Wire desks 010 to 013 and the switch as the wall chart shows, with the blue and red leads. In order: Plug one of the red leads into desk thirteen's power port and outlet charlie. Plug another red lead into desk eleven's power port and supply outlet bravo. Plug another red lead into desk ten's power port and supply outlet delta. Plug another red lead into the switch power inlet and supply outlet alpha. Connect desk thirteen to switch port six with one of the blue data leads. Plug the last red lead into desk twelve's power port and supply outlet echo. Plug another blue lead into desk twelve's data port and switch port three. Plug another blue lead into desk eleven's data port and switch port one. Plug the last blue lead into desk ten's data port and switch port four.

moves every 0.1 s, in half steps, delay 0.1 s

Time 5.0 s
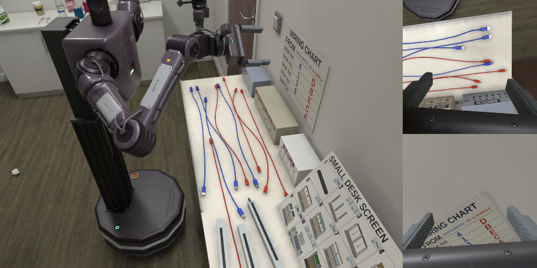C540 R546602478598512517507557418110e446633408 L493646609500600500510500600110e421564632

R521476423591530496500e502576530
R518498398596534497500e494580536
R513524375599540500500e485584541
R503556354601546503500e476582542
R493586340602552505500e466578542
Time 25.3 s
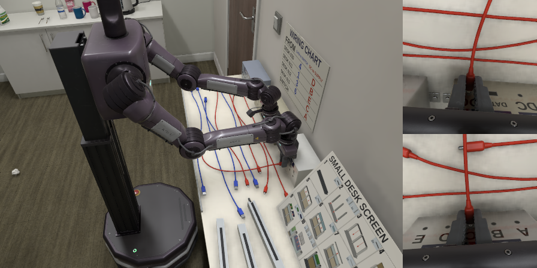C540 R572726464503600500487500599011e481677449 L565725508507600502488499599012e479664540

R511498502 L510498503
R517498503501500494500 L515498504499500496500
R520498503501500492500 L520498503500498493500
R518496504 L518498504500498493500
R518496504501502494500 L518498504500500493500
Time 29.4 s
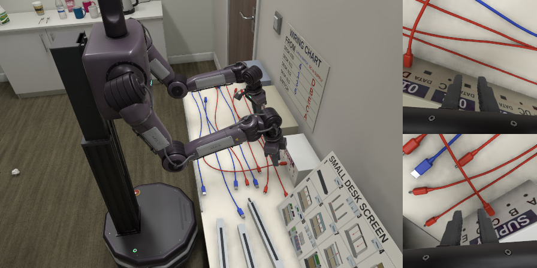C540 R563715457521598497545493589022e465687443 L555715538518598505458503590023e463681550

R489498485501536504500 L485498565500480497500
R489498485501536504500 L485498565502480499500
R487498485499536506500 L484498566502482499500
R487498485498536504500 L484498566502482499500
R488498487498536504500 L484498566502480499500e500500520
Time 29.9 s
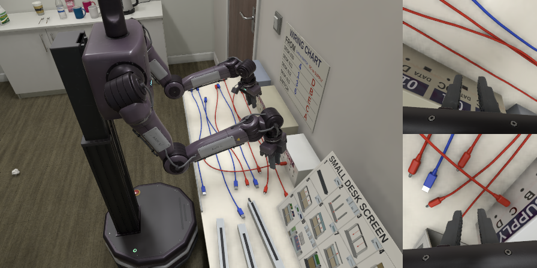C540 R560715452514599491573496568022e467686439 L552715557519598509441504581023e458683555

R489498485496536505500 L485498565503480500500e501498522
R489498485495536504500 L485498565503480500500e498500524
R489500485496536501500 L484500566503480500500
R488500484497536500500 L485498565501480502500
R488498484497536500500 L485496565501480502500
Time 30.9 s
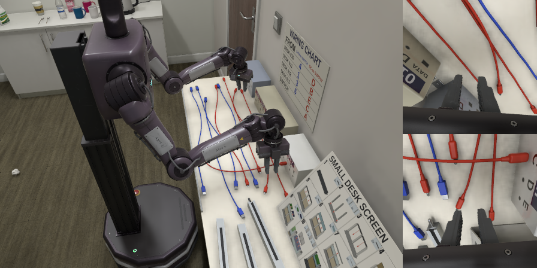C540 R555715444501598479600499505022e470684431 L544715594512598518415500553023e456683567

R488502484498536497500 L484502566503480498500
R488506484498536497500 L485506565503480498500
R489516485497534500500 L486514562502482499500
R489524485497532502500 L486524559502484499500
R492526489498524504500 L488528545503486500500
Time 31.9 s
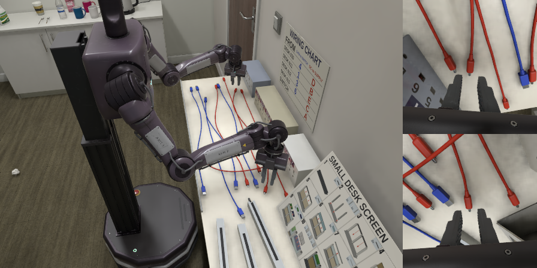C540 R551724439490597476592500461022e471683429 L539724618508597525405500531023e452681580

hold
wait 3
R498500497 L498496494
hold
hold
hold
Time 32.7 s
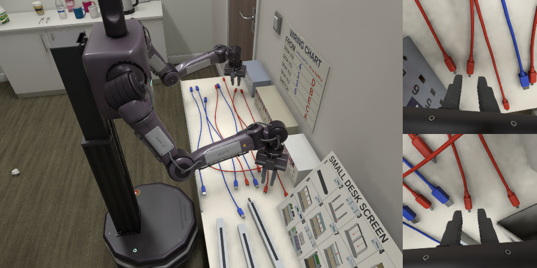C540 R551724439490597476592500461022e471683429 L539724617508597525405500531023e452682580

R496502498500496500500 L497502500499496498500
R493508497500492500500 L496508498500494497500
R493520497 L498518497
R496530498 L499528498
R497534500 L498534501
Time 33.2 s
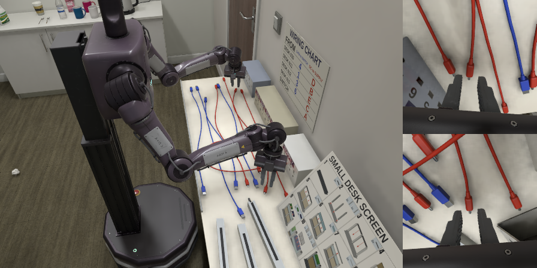C540 R550727438491597476593500464022e469684429 L539727617508597525404501528023e450682581

R498534501 L498534501
R498524501 L499522498
R499510498 L498510497
R498502497 L496502498500500500500
L497500500
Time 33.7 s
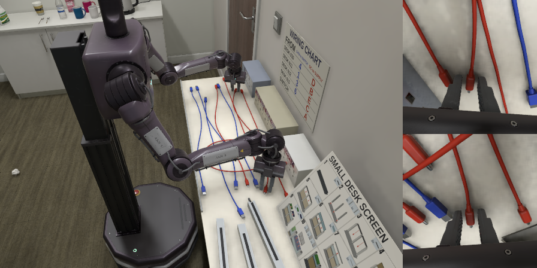C540 R550734438491597476593500464022e468684431 L539734617508597525404501528023e449682582

hold
R499498498500500500478 L499498498500500500477
hold
hold
hold
hold
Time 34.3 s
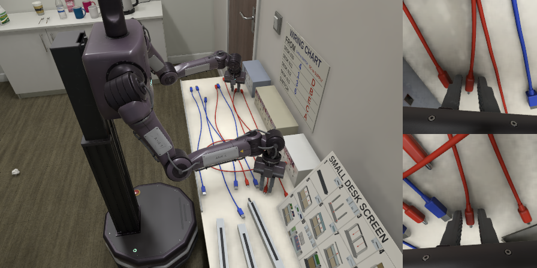C540 R550734438491597476593500464012e468684431 L539734617508597525404500528013e449682582

hold
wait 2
R497490500 L499488498
R497476500 L497474500
R496454498500498497500 L497452500500502500500
R490436497501492494500 L494434499500504500500
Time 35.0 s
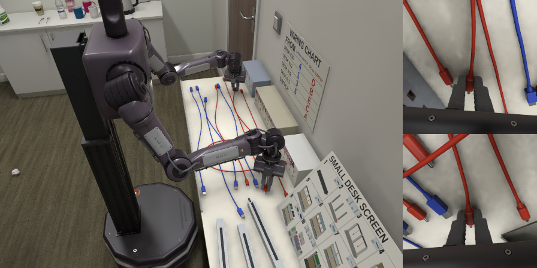C540 R550730438491597476593500464011e468684429 L539730617508597525404500529012e450682581

R479432495500482493500 L492430499500508500500
R468440493500474493500 L487438499500514500500e520500480
R463464493500468497500 L484460499500518500500e514500485
R461484491498464501500 L483482500501520502500e503502488
R463494493498464504500 L486496501501522502500
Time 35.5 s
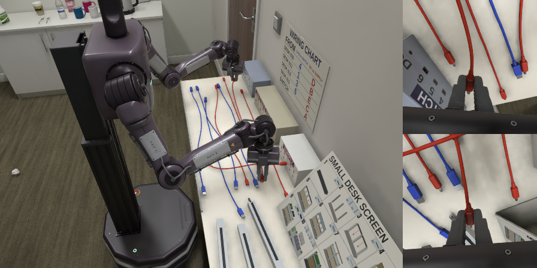C540 R543716437502597475599495487011e459686421 L536716617511597523408501540012e452683575

R465498493499464506500 L487500502500522500500
R476500495499464506500 L490498500500520500500
R488500497499464506500 L494498499500520500500
R494500499499462506500 L497498500502520499500
R497500500500462503500 L499498498502520499500
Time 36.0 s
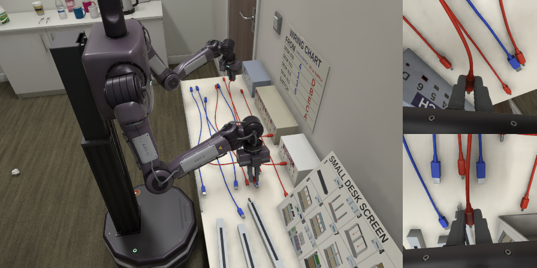C540 R537716436506597476597500522011e451688421 L534716617515597521419500558012e451684573

R499498498500464500500 L497498500500522500500
R498500501502464499500 L498498497499522498500
R497498507502464499500 L501498484500520497500
R497498512500464500500 L502498469502520499500
R496498522500464497500 L505498445502522499500
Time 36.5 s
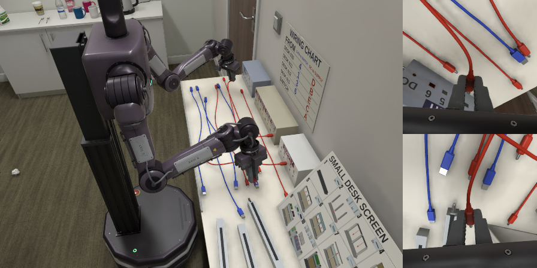C540 R537716436513597479585500552011e447690424 L534716616520596518431501572012e451685571

R495500534501462494500 L506498424502522499500
R494500539500462493500 L508498413502520499500
R492500540500464493500 L509498407500520497500
R493498542501464494500 L510498404500522497500
R497498544501464494500 L511498406499522498500e500502470
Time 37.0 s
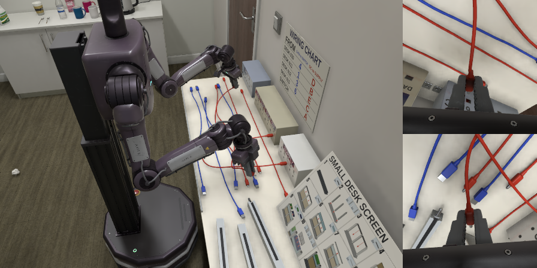C540 R536716447525596487558496581011e439692428 L537716593526596514449501586012e448688559

R510498545499464496500 L511500406499520498500e504500472
R526500546498462497500 L511498406500520500500
R545500549499462498500 L511500406500520500500
R559500551500464500500 L514500406498522501500
R568500552497464502500 L524502411500522503500
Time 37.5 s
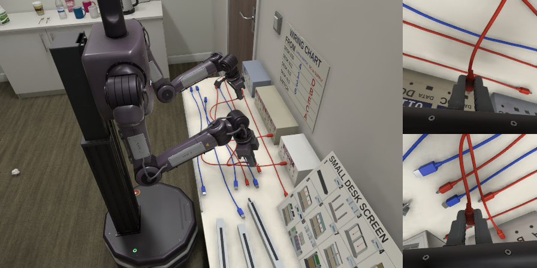C540 R543716460531595496526496597011e446692438 L541716566529595509467501594012e448688552

R570506548496464505500 L539506417499520506500
R568518540496464505500 L551518434499520506500
R562528531499468506500 L555530453500520503500
R544532520499476506500 L541534478498514501500
R527530510498484504500 L524532495497508500500
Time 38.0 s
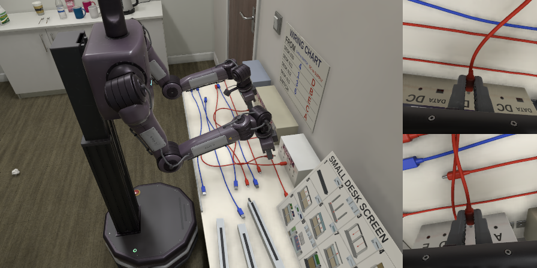C540 R562721471525597503493499600011e464688447 L553721548525597504486500599012e459683559

R511520502498494504500 L508520501499504498500
R502508499 L498508501
R496502498500500500500 L497502500
hold
R499500498
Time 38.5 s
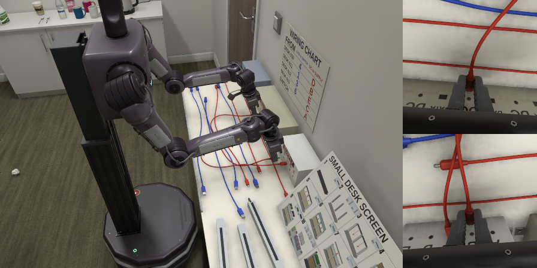C540 R565725472523597503488500599011e466687447 L555726548526597503488500599012e460682562

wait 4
L498498501
hold
hold
hold
R501496502 L501498502
R508496501500500503500 L508498501
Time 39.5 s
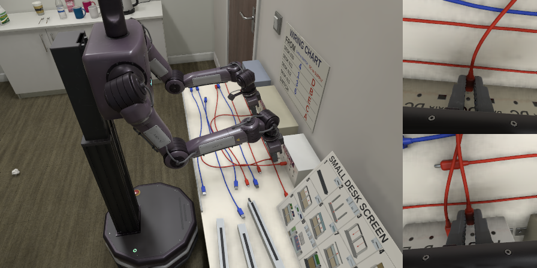C540 R565726472523597503488500599011e466687447 L556726548526597503488500599012e460682563

R517496503 L517498503
R525498504 L524498502
R527498503500500497500 L526498501500500497500
R524498502501500494500 L524498502501500494500
R524498502501500494500 L528500504
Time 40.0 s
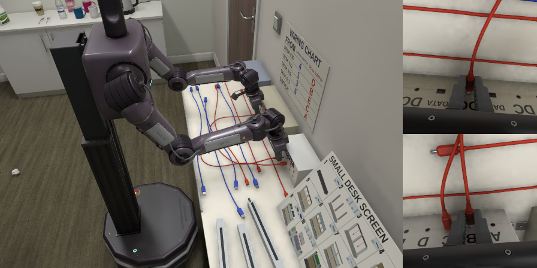C540 R570725473522597503488500599011e472684448 L560726549526596503488500599012e465678565

R521498502501500494500 L522498504499500496500e515486517
R518498502
L520500503500498493500
hold
hold
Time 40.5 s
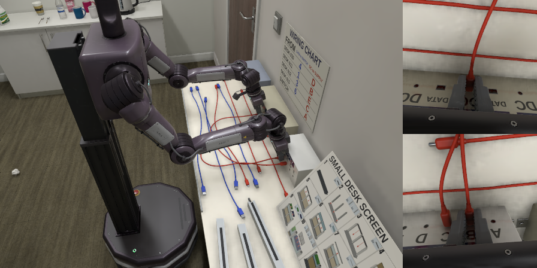C540 R571725473523597503487500599011e473683448 L561726549526596503488500599012e466677566

R508498501500500497500 L511500502499498496500
R503498500500500500500 L507500503499498498500
R497498500 L500500500
R497498500500500500500 L497500500500500500500
R497498500 L496500501
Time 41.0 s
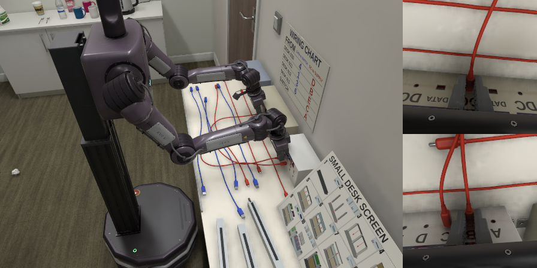C540 R571725473522597503487500599011e472683448 L561726549526597503488500599012e466678565

R497498500
hold
hold
hold
hold
R494498499
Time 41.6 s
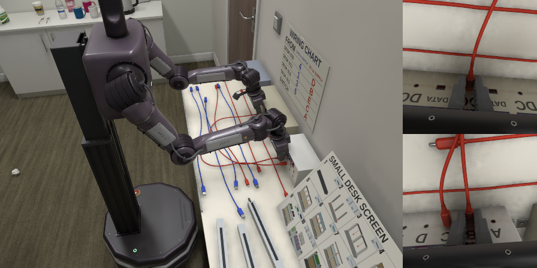C540 R571725473523597503487500599011e472684448 L561726549526597503488500599012e465678565

hold
hold
R496498501 L497500500
R497498500500500503511 L498500501500498500511
hold
hold
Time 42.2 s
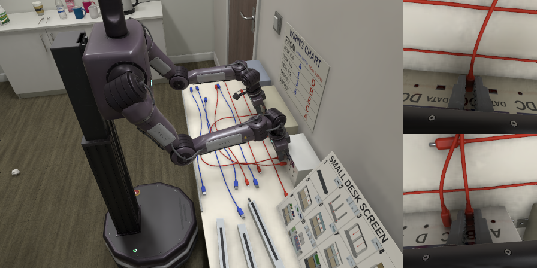C540 R571725473522597503487500599011e472683449 L561726549526596503488500599012e465678565

hold
hold
hold
R497496500 L496496498
R493488500 L493486497
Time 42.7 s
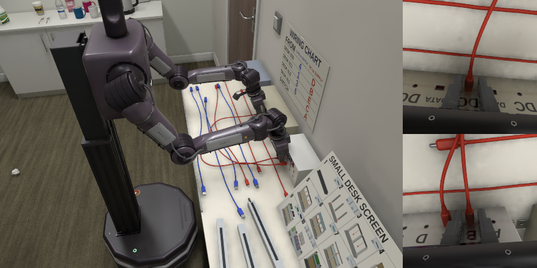C540 R571725473522598503487500599022e472683449 L561726549526597503488500599023e465678565

R486478498 L489476498
R476462495500502497500 L480458497
R471450494500504497500 L474446502498498501500
R478462486503512498500 L477458516497488500500
R489482478505522496500 L484480529497478500500
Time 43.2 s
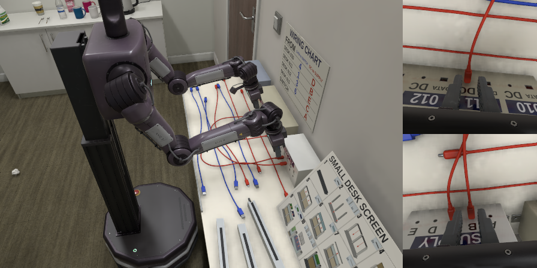C540 R566716471524597503492499600022e468686449 L557716550526597503484501599023e463681556

R497494472505530496500 L489494543496470501500
R499498468506534498500 L489498550494466499500
R500498466506536498500 L487498554495464496500
R499498464506536498500 L487496554495462496500
R497500465506536501500 L489498553495464496500
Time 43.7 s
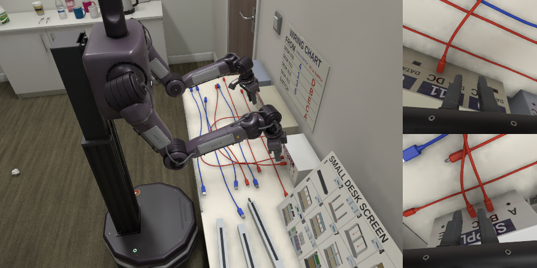C540 R566715462526596500524493597022e465687445 L554715564526596507453507588023e459683558

R500500466504538502500 L490498551495464496500
R500498466504538499500 L489500553495464496500
R499498464504536499500 L489498553494464495500
R497498465503536498500 L487496554495464494500
R500498466504536495500 L489498553496464495500
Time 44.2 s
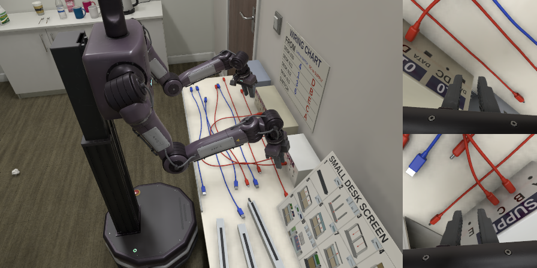C540 R566715452526597495557489581022e466687440 L551715579527596511426513566023e455685563

R500498466504536495500 L489500553496464495500
R500498466504536495500 L489498553496462495500
R500500466504536495500 L489498553498464494500
R498500467504536495500 L489498553498464494500
R497498465502536496500 L489498553497464492500
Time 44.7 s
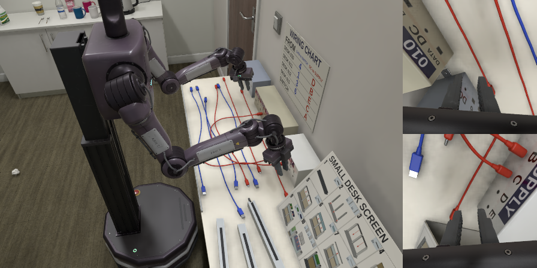C540 R566715443528595489581483556022e465687435 L549715594526595518408519535023e451685569

R499498464501536494500 L489498553497464492500
R500502466501538494500 L488502551500464493500
R500508466501536494500 L488508551501464494500
R500516466501536494500 L489516550501464494500e494490539
R498526470501532494500 L490524547500468493500e493490537
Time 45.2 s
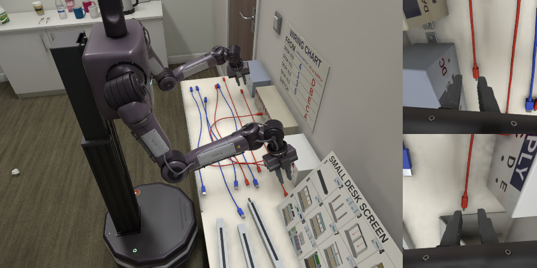C540 R567717433527594481594478524022e466686429 L546717608525593526403525501023e448685577

R498528477499524496500 L491528536499476496500
R498526484500514497500 L494526522500486497500
R500520493502506499500 L497518510500494497500
R497512500500502500500 L497510500
R497504500 L498504497
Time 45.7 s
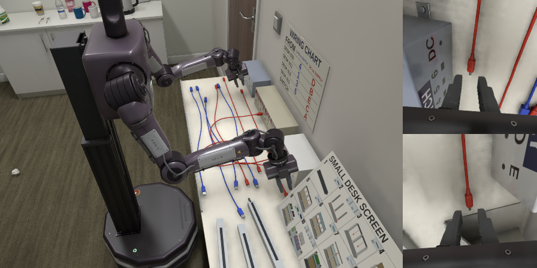C540 R567724430526594477596476512022e465686429 L545724614524593529405528489023e445684582

hold
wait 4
R500498500
hold
hold
hold
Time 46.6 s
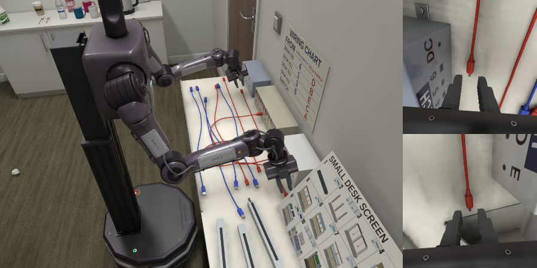C540 R567724430526594477596476512022e465686429 L545724614524593529405528489023e445684582

R499502498500502500500 L500502500500500503500
R499506498 L502506499501502504500
R503516500 L504516499
R504526502 L506524501
R506530501 L506528501
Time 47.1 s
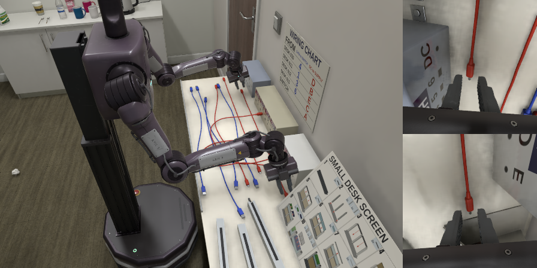C540 R568728430526594477596476511022e465686430 L546728614522593529404526490023e446683583

R504530499 L504528499500500500500
R497522500499500506500 L497522500499500508500
R489512498498500514500 L490512497498500514500
R480506497498500524500 L481506494496500522500
R473506497497500530500 L473506493497500530500
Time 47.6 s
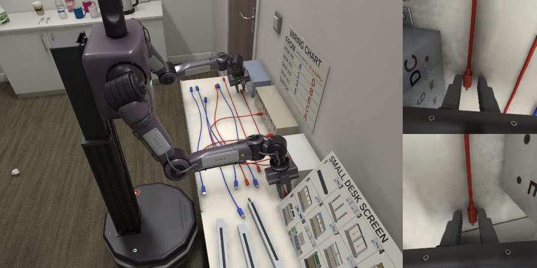C540 R567733430516596476598486511022e469684431 L545733614512596527402515490023e451681582

R476504498498500524500 L476502495497500527500
R483502497499500516500 L483500497498500518500
R489500498499500508500 L489498498500500510500
hold
hold
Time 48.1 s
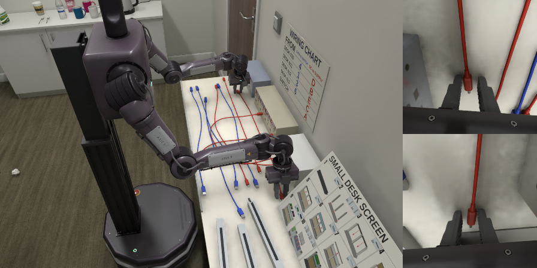C540 R563734430503596474599500511022e473682431 L541734613497597526401500490023e455679581

R497498500500500500478 L497498500500500500477
hold
hold
hold
hold
hold
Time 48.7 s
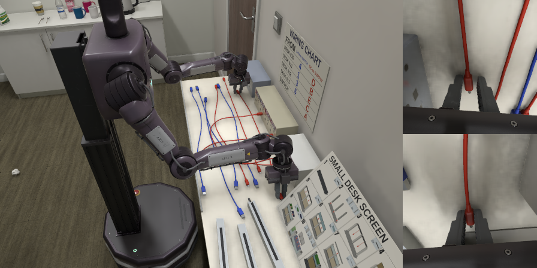C540 R563734430503596474599500511012e473682431 L541734613497597526401500490012e456679581

L499498498
hold
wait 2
R499490498 L497488500
R499478498 L497476500
R497456500502498499500 L497456500500502500500
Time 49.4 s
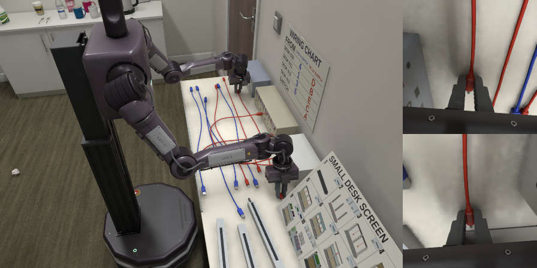C540 R563732430503596474599500511011e473682430 L541732613497597526401500490012e456679581

R496442501500494500500 L496440498500506500500
R493446500500484500500 L494446495500516500500
R493462500500474500500 L492462496500524500500
R491482501501470502500 L492480496500530500500
R490494503501466502500 L491492494500534500500
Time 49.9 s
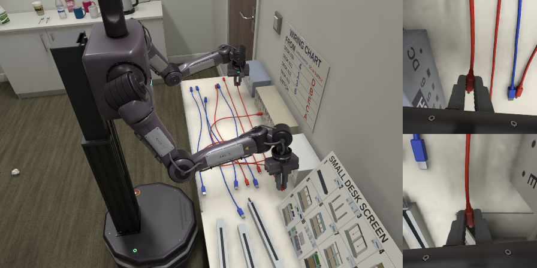C540 R562720430508597475596500529011e471683427 L540720612502597526400500507012e455681578

R490498503500464500500 L491498494500536500500
R490498503499464498500 L492500496502536499500
R494498502500464500500 L493500497500536500500
R496500501500464500500 L495498496500536500500
R497500500500464500500 L498498497500534500500
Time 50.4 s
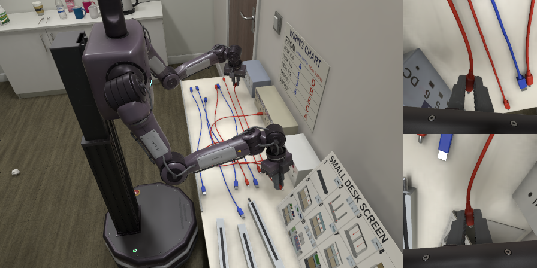C540 R560720431515597479582500558011e465685428 L539720611510597524408500538012e451683576

R498498501500464500500 L499498496501534502500
R497498507500464500500 L499498486500536500500e508498497
R496498515500464500500 L502498472500536500500
R496498525500464500500 L504498450500536500500
R495500534500464500500 L507498431500534500500
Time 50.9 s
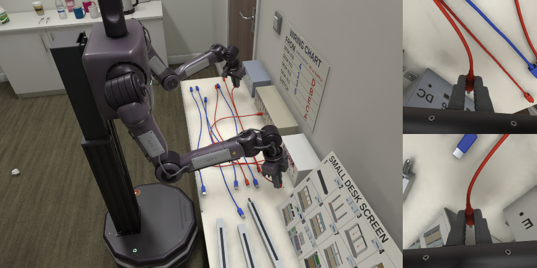C540 R560720434522597486554500584011e460688433 L539720605518597519429500570012e451685572

R494500539500464500500 L507498421500534500500
R492498540500464500500 L507498418500536500500
R493498542500464500500 L509498417500536500500
R494500544502464499500 L510500419500536500500
R502502543502464499500 L517500421500536500500
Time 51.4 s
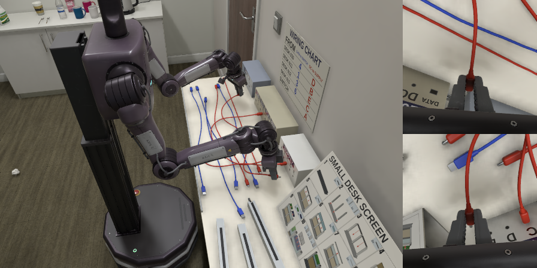C540 R559720446525597495521500598011e457690439 L542720582524596512457500590012e451686562

R511504542500464500500 L524504428500534500500
R525508534500466500500 L536510444500534500500
R534514527500470500500 L542514462500532500500
R530516518500478500500 L535516480497522500500e528478539
R517514507500486500500 L520516493497514500500e519482536
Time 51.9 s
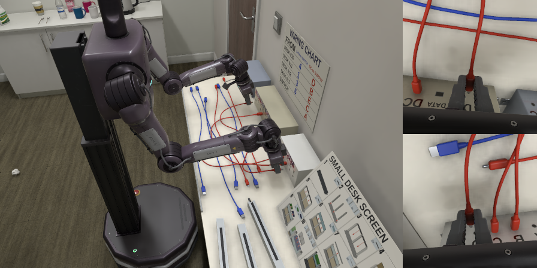C540 R565724454525597502492500600011e463688445 L552724568525597504485500599012e457683566

R508508501 L506510501e509492523
R502504499502498499500 L498502501
hold
hold
hold
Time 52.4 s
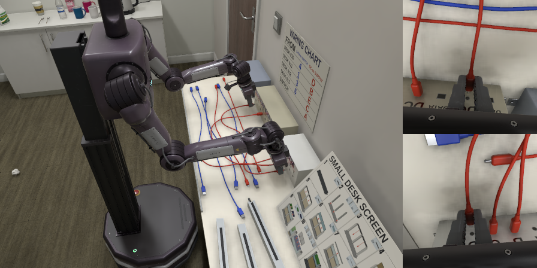C540 R567725455525597504488499599011e464688445 L553725569526597503488500599012e458682568

R501498502498500504500 L504500499
R507496503497500507500 L510500500
R518496502 L516498501502500499500
R523498501 L521498502
R526498501500500497500 L525496504
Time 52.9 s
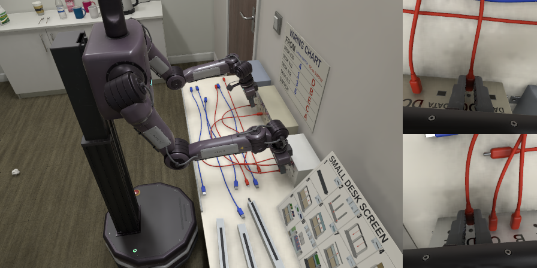C540 R571725455522597503488500599011e469685445 L557726569526597504488500599012e461680571

R524498502 L525496504499500496500
R525498504501500494500 L531498505501500492500
R522498504 L522498504
R518498504501500494500 L518498502
hold
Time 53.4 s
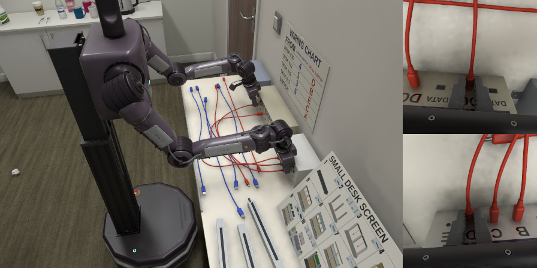C540 R573725455523597503488500599011e472683445 L559726569526596504488499599012e463678572

hold
R508498501500500497500 L513498501
R501498502500500500500 L507498500499498496500
R498498501 L502498499499498498500
R496498501500500500500 L497498500
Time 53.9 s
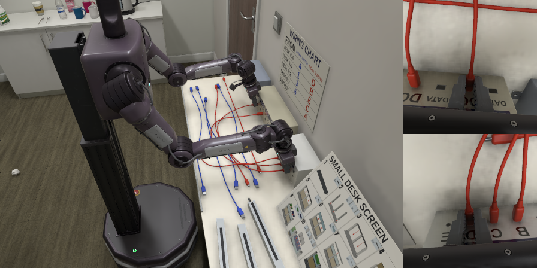C540 R573725455523597503488500599011e472684445 L559726569525597504488499599012e463678571

L497500500499500498500
hold
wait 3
R496498501
hold
hold
